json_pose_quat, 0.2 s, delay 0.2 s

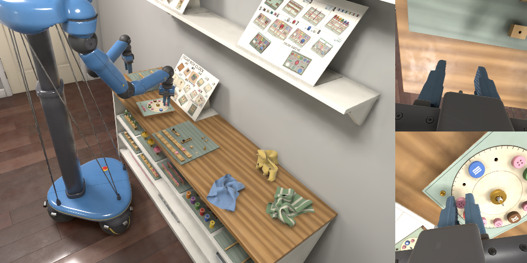R 516 52 861, 0 0 -100, -93 37 0, 15. L 337 473 904, 6 4 -100, 25 -97 -3, 44. Base. Camera 117 -1449 1862, 31 73 -61, 94 -32 10
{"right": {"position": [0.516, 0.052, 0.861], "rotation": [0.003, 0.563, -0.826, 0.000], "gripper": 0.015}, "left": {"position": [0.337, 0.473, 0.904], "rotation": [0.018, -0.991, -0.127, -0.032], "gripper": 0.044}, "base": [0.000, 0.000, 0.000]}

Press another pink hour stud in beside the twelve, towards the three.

{"right": {"position": [0.518, 0.060, 0.856], "rotation": [-0.001, 0.561, -0.828, 0.001], "gripper": 0.000}, "left": {"position": [0.336, 0.472, 0.904]}}
